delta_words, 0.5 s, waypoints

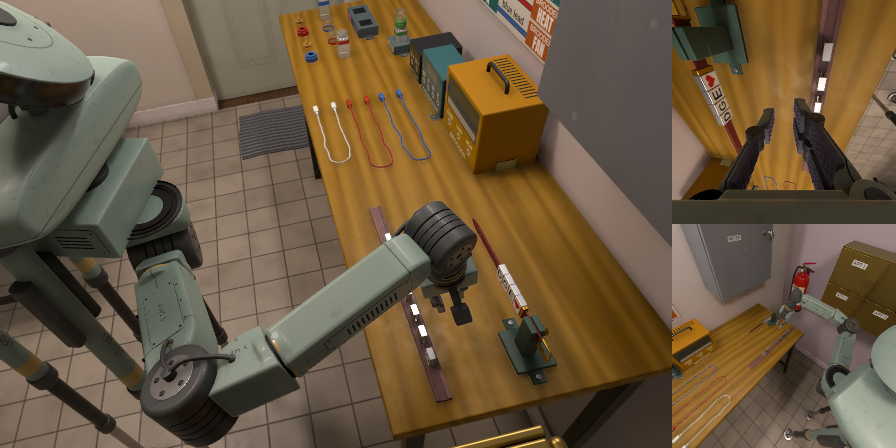R 127 702 447, 16 95 26, -97 20 -15, 25. Base. Camera 1662, -7 75 66, 100 9 0

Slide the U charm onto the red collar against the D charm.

R left 40 down 46 near 26 tipaway 13 ccw 4 tipleft 14 B500500500
